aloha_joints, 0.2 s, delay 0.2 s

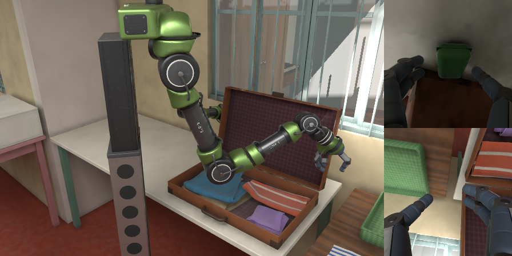R joints 0 14 106 -15 -70 -135, 657 -216 1072, 34 21 -92, -76 63 -14, 49, tips 0 -33 146, 12 32 146, -12 32 147. L joints 48 20 57 51 -89 114, 449 450 839, -13 -49 -86, 93 -37 7, 77, tips 0 48 145, 12 -47 147, -12 -46 147. Torso joints 739. Base. Camera -19 -1190 1699, 13 91 -39, 99 -15 -2
[0.833, 0.356, 0.988, 0.892, -1.548, 1.982, 0.61, 0.000, 0.048, 0.145, 0.012, -0.047, 0.147, -0.012, -0.046, 0.147, -0.003, 0.253, 1.850, -0.264, -1.226, -2.357, 0.39, 0.000, -0.033, 0.146, 0.012, 0.032, 0.146, -0.012, 0.032, 0.147, 0.739, 0.000, 0.000, 0.000]

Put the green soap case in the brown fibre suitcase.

[0.816, 0.358, 0.968, 0.898, -1.522, 1.978, 0.61, 0.000, 0.047, 0.145, 0.012, -0.046, 0.147, -0.012, -0.046, 0.147, -0.003, 0.252, 1.851, -0.264, -1.226, -2.357, 0.39, 0.000, -0.033, 0.146, 0.012, 0.032, 0.146, -0.012, 0.032, 0.147, 0.739, 0.000, 0.000, 0.000]
